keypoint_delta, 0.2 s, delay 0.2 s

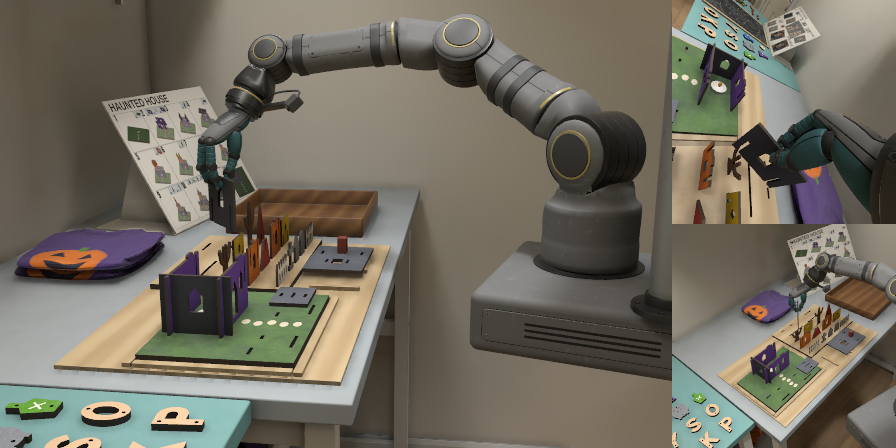R -184 244 1303, -2 100 -1, -78 -2 -62, 0, tips 14 33 105, 17 46 105, 4 45 105. Base. Camera 415, 0 23 97, 100 1 0

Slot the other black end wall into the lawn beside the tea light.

R506490438495500502505500493t500507498i500495498m500497499 B500500500
